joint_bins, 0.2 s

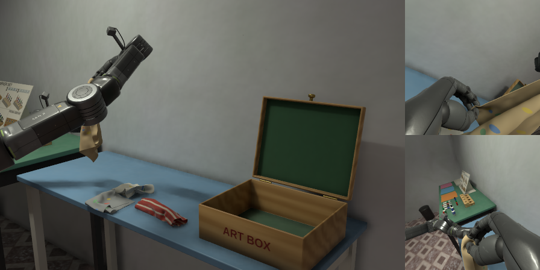R joints 122 24 -78 40 144 -97 1, 549 -103 428, -58 46 -67, 62 79 0, 0, tips 16 45 122, 23 56 125, 6 53 123, -10 43 56, -22 42 51. L joints 67 31 -48 108 50 -37 100, 571 -37 260, 4 -99 -14, -100 -4 0, 0, tips 15 -44 122, 24 -55 124, 6 -54 124, -10 -43 56, -22 -42 51. Torso joints 174. Base. Camera -372 -1360 615, 75 62 -25, 64 -77 -1

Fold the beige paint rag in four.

128 132 127 136 125 136 131 0 128 128 128 128 128 128 128 128 128 128 128 128 128 128 128 132 132 126 127 134 127 123 0 128 128 128 128 128 128 128 128 128 128 128 128 128 128 128 128 128 128 128
